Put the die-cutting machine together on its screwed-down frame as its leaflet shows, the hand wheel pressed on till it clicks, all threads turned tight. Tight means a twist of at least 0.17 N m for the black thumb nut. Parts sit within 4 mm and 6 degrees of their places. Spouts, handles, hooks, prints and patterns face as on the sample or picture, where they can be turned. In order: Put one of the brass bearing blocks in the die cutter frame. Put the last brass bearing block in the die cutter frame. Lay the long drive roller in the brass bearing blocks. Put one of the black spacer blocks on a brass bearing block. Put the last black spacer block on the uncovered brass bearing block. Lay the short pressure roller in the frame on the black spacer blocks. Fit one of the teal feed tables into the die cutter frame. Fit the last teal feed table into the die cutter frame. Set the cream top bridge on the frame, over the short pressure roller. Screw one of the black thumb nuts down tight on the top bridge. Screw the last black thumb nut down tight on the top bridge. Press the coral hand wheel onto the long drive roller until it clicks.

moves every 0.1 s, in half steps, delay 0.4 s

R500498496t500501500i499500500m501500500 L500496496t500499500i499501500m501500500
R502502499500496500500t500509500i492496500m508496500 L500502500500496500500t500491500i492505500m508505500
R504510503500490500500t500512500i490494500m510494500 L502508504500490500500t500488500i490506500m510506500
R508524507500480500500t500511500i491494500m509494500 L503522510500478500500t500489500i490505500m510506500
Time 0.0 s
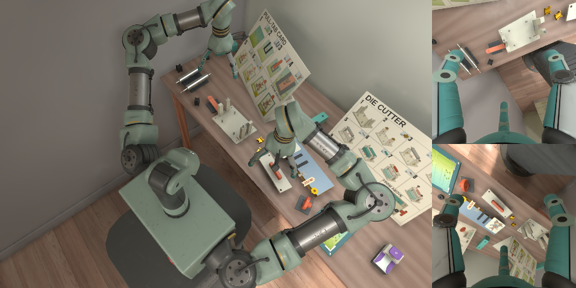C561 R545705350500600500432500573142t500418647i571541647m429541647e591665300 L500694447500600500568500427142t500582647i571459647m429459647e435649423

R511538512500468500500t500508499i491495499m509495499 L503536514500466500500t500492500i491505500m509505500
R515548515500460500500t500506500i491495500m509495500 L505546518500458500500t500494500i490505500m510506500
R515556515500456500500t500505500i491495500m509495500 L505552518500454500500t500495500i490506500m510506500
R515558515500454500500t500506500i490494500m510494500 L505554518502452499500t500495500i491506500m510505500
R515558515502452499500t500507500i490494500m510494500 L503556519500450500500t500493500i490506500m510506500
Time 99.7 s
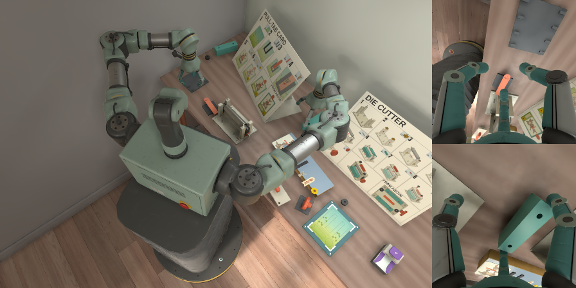C561 R607766439500600500554499416142t500418647i573542644m426542645e593689371 L467744472500600500511500599062t500539647i534480647m466481647e398679455

R483464448500478500500
R473466423500466500500
R463464406498458500500
R450460402498452500500
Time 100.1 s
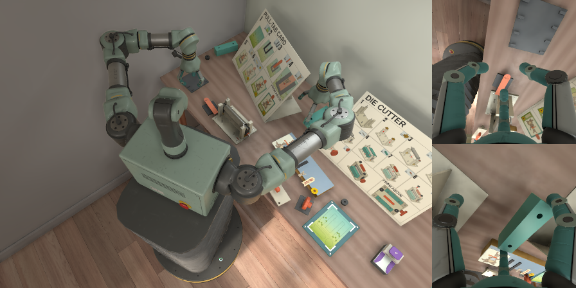C561 R607755438501600500555500416142t500418647i573542644m426542645e594683369 L467744472500600500511500599062t500539647i534480647m466481647e398679455

R438458404498450502500
R424458416500450502500
R414460429498450502500
R400462451498450500500
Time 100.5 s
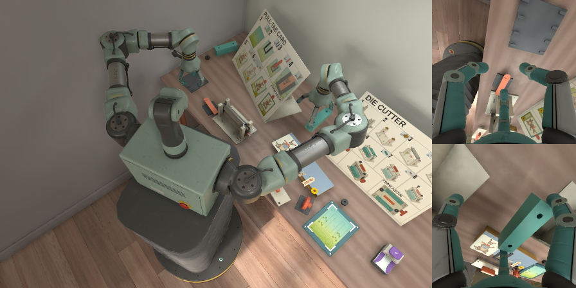C561 R603750428501600500567500426142t500418647i573542644m426542645e600677358 L467744472500600500511500599062t500539647i534480647m466481647e398679455

R393464472498452500500
R388466493500452500500
R386468508500452500500
R385472516498450500500
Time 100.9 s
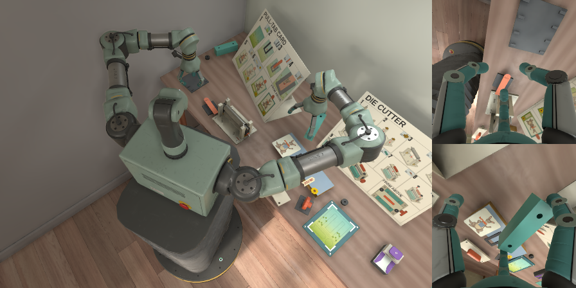C561 R592743414500600501586500448142t500418647i573542644m426542645e604673345 L467744472500600500511500599062t500539647i534480647m466481647e398679455

R384474520498450500500
R384478522498450502500
R384478522500450502500
R386482520500450502500
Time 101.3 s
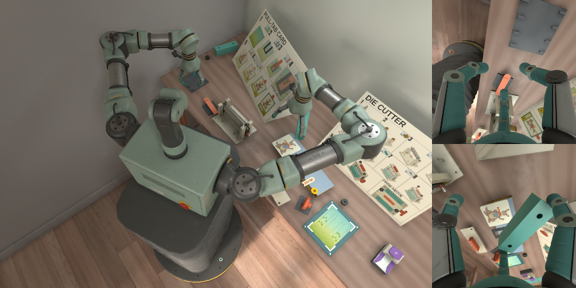C561 R575738411501600500597499474142t500418647i573542644m426542645e603668347 L467744472500600500511500599062t500539647i534480647m466481647e399679455

R386484520500450500500
R386488522500452500500
R386490526500452500500
R389496531500452502500
